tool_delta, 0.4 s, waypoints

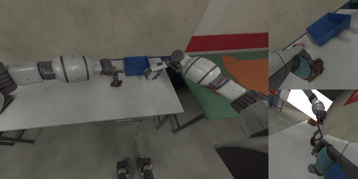R 139 566 528, -25 97 -1, -97 -25 1, 37, tips 22 29 153, 30 86 155, 6 87 154. L -163 622 526, 1 98 -17, 5 -18 -98, 3, tips 21 -51 153, 27 -74 154, 6 -75 152. Base. Head -6 54. Camera 1487, 0 81 58, 100 0 0

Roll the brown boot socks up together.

R500500500500500500501t500500500i500500500 L501492491475501499497t505466483i502524491m501508496 B500500500 E501500
